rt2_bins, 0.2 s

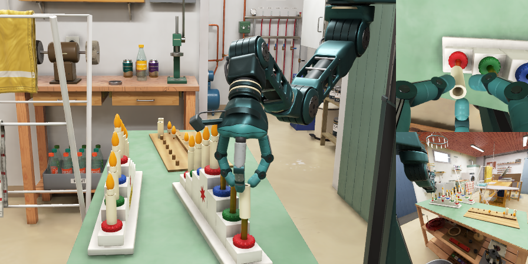R 356 539 170, 0 0 -100, -7 -100 0, 23, tips 0 -19 152, 16 9 152, -20 11 152. Base. Camera 343 1350 479, 11 -96 -25, -99 -12 1

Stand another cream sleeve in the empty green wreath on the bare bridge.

0 147 110 151 128 128 117 182 128 123 128 132 130 128 124 130 128 128 128 128
